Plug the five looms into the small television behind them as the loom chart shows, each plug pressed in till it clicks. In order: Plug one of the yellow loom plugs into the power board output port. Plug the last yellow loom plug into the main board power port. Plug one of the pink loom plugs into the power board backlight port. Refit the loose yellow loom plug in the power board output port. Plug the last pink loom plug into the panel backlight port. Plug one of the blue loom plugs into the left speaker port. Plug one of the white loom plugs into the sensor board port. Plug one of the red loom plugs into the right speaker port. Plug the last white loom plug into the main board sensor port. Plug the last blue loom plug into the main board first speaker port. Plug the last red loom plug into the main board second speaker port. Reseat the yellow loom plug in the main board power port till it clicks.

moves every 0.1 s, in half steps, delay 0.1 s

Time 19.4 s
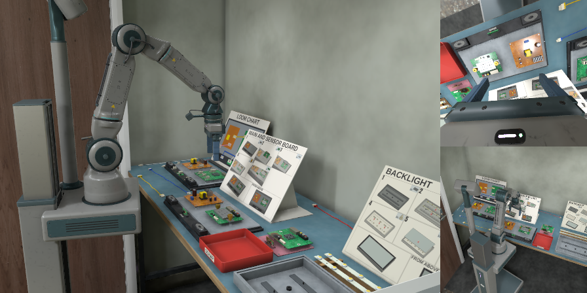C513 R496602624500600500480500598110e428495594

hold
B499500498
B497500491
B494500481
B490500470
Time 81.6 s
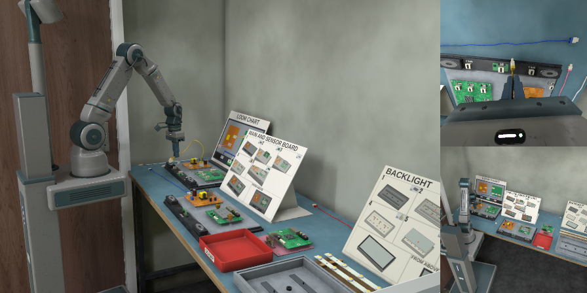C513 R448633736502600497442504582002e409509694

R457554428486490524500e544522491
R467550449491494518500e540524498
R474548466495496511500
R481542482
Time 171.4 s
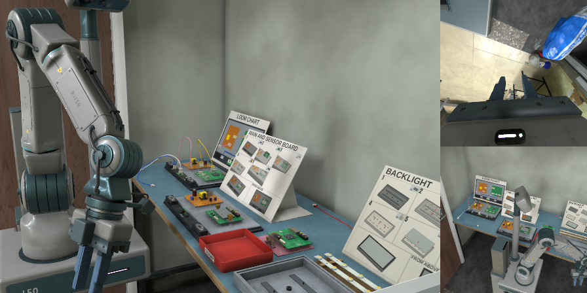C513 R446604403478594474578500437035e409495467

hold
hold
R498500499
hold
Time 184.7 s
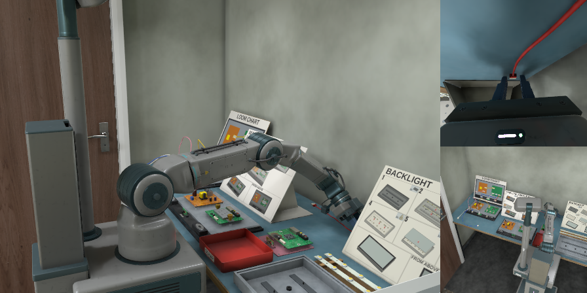C513 R626654563552567447572500569027e534577545

R498500499500500500492
hold
R500500500
hold
R500500500500500500481
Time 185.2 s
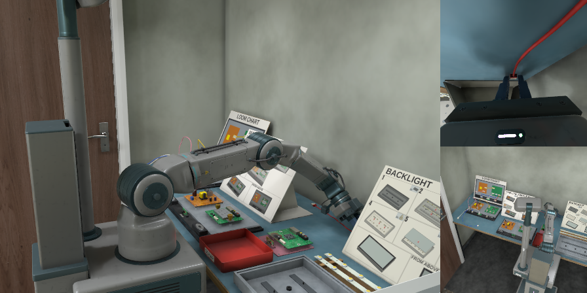C513 R626654563552567447572500569019e534577545

hold
hold
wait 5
R500492500
R499482502
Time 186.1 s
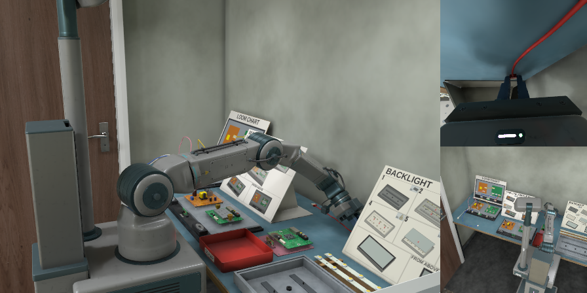C513 R626654563552567447572500569014e534577545

R496462502506498499500
R492444504510494499500
R489422505514492500500e492398468
R486410507519490501500e489388459
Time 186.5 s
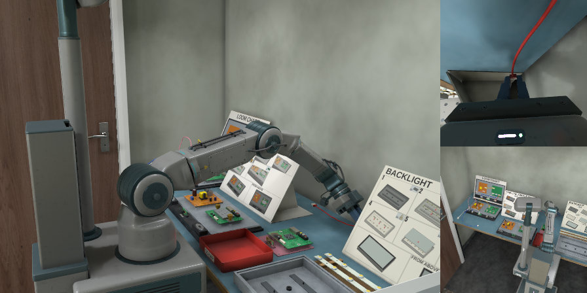C513 R625645564553569451570497571014e533568544

R484402506522486500500e480382453
R480400508522484503500e474390449
R479398510522484507500e474404445
R480398513519484511500e477416441
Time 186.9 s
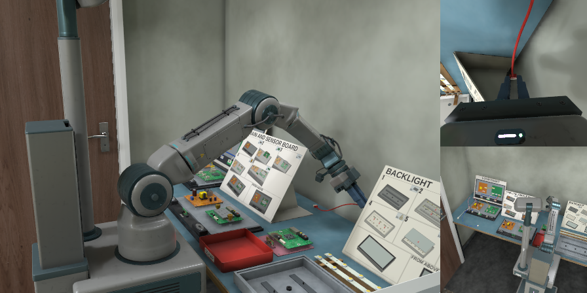C513 R622625566557576467562486577014e529544535

R480400513518482512500e478428440
R478400512520480513500
R476400511516478516500
R473398508512476518500
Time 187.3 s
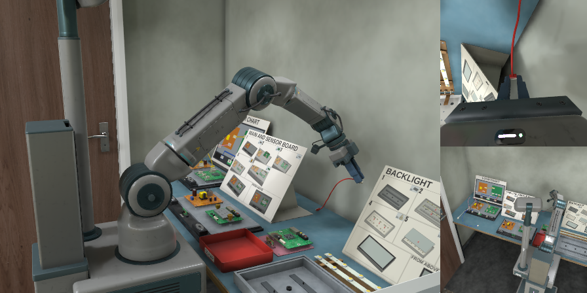C513 R617604568553584486553480582014e524529523

R468400508506470521500
R465400506501464524500
R463400502497458527500
R460402500494454527500e504496472
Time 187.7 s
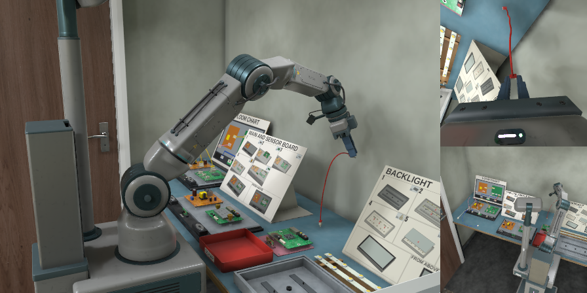C513 R610583569541591499536485592014e521521513

R451414494492450526500
R442430486491446525500
R431452478487440523500
R421468471485436519500
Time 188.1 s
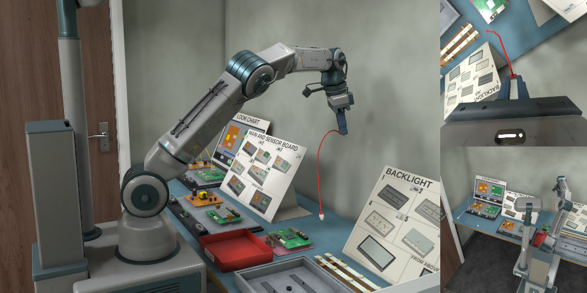C513 R600567568524597505502494600014e520518507

R412484466484434516500
R406492461484432516500
R405498459486430517500e461466450
R405498459489430517500e461470450
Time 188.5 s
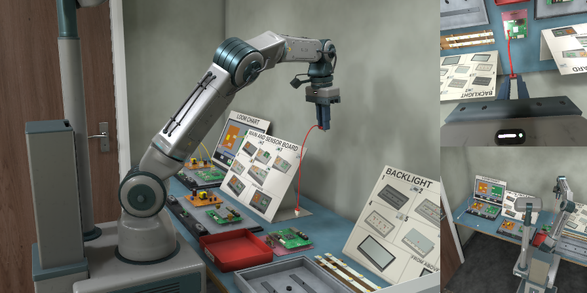C513 R581563561511599503456502590014e513511499

R407500452491430518500
R407500448491432518500
R410502440491432518500
R412504434493434517500
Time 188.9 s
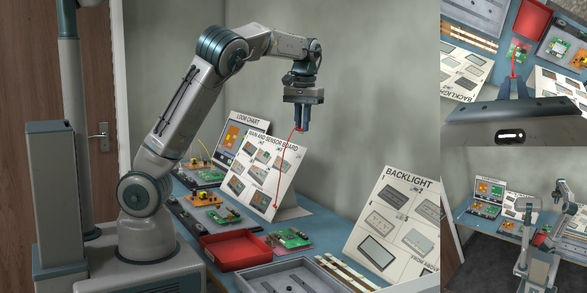C513 R560563549497600498415499553014e501503487

R412506430495434518500e437472461
R414506431495436518500e436476467
R424504437495444518500
R436504445496452517500
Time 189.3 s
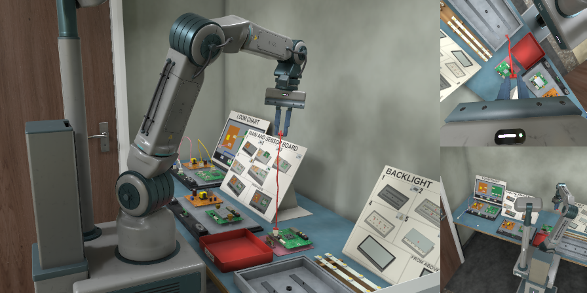C513 R545564537489599492402490515014e490498482

R453502459498464513500
R470502473499478509500
R486502486499490504500
hold
